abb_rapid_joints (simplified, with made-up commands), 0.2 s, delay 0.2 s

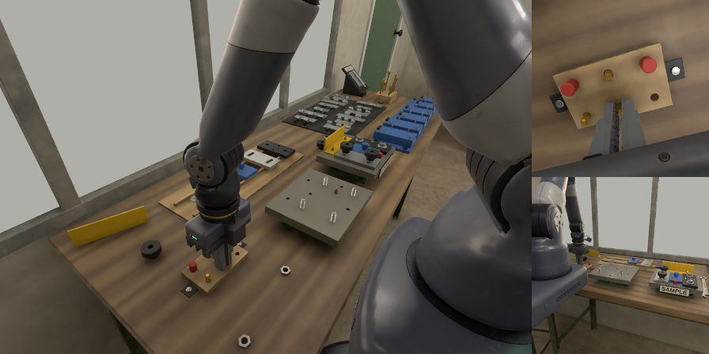R joints -17 49 106 1 25 17, 416 111 24, 0 1 -100, -2 -100 -1, 7. Torso joints 535. Base. Camera 157 352 438, 48 -69 -54, -81 -58 2
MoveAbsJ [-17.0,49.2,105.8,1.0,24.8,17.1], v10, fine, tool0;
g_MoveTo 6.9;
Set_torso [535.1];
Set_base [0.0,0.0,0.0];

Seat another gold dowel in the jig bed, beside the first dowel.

MoveAbsJ [-17.1,47.2,106.0,1.0,26.5,17.3], v40, fine, tool0;
g_MoveTo 0.0;
